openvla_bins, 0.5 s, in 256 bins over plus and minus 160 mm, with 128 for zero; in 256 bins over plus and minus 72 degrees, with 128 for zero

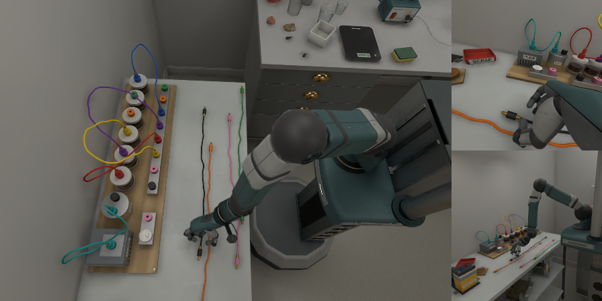R -81 308 917, -7 82 57, -98 -18 13, 16, tips 17 25 107, 17 69 108, 6 44 75. Base. Camera 994, 6 -44 -90

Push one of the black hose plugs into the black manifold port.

121 155 137 128 126 124 43 128 128 128 128 128 128 128 128 128 128 128 128
